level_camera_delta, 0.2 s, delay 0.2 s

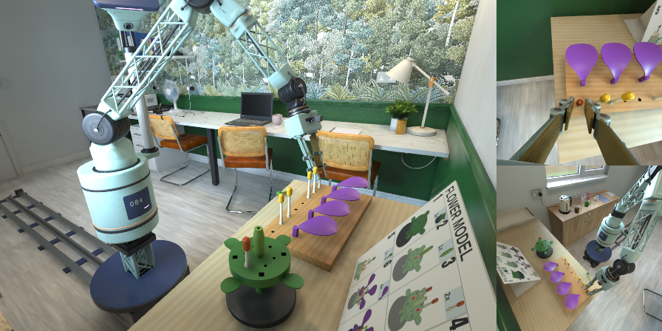R 260 409 918, 27 91 -32, -77 0 -64, 28. Camera 493, -2 37 93, 100 4 0

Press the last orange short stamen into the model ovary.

R500500500500500500472
